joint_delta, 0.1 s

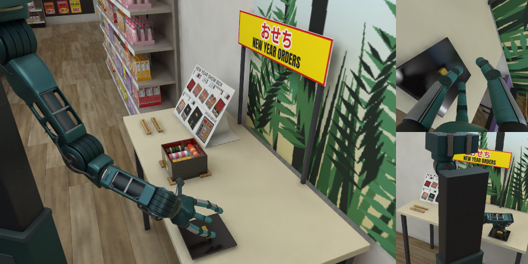R joints 103 26 55 41 -93 -7, 119 -513 71, 44 -63 -64, -52 -76 38, 45, tips 0 -7 159, 37 21 163, -37 21 163. Torso joints 830. Base. Camera -608 -672 810, 84 22 -49, 24 -97 -2

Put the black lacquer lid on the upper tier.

R500501499500500500598t500429497i533519492m464521490 B500500500
